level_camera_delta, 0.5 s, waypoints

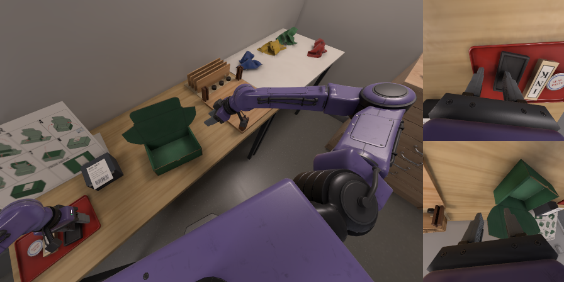R -6 526 452, -60 77 20, -35 -3 -94, 46. L -508 661 46, -1 100 0, -88 -1 -48, 42. Base. Camera 694, 0 85 53, 100 0 0

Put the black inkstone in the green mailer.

R501499499500501500500 L471492484500500500530 B500500500
